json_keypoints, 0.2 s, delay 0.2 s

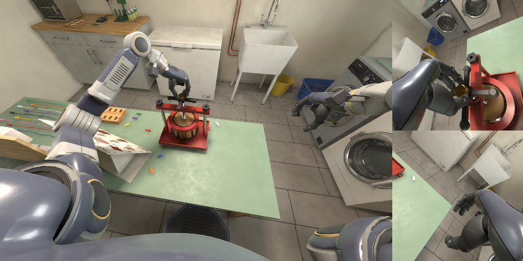R 443 -297 1133, -1 0 -100, 98 18 -1, 51, tips 15 14 125, 23 80 126, 7 80 126, -10 40 66, -22 39 60. L 564 152 1088, 0 -1 -100, -43 90 -1, 14, tips 22 -32 124, 25 -64 126, 4 -58 124, -10 -43 56, -22 -42 51. Base. Camera 107 12 1470, 58 9 -81, 15 -99 0
{"right": {"points": [443.9, -296.4, 1252.7, 408.4, -303.0, 1132.9, 478.1, -290.5, 1132.5], "thumb": [15.2, 13.9, 124.5], "index": [23.2, 79.7, 125.9], "middle": [6.5, 79.8, 125.6], "ring": [-9.6, 40.3, 65.8], "little": [-21.5, 38.8, 59.6]}, "left": {"points": [563.4, 153.4, 1207.7, 556.1, 167.9, 1087.6, 571.0, 136.8, 1087.8], "thumb": [22.1, -31.6, 123.6], "index": [25.4, -64.4, 125.6], "middle": [4.2, -57.6, 124.2], "ring": [-10.0, -42.6, 55.7], "little": [-21.9, -41.9, 50.7]}, "base": [0.0, 0.0, 0.000]}

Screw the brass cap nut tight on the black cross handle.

{"right": {"points": [443.6, -296.8, 1252.7, 408.1, -303.4, 1132.9, 477.9, -290.8, 1132.5], "thumb": [15.1, 13.6, 124.5], "middle": [6.5, 79.7, 125.6], "ring": [-9.7, 39.9, 65.1], "little": [-21.4, 38.8, 59.2]}, "left": {"points": [562.4, 150.7, 1209.8, 560.4, 160.2, 1089.8, 564.1, 140.6, 1089.9], "thumb": [12.3, -62.1, 109.6], "index": [21.0, -44.3, 117.6], "middle": [5.1, -47.4, 118.9], "ring": [-10.2, -42.8, 55.5], "little": [-21.4, -41.5, 50.9]}, "base": [0.0, 0.2, 0.000]}
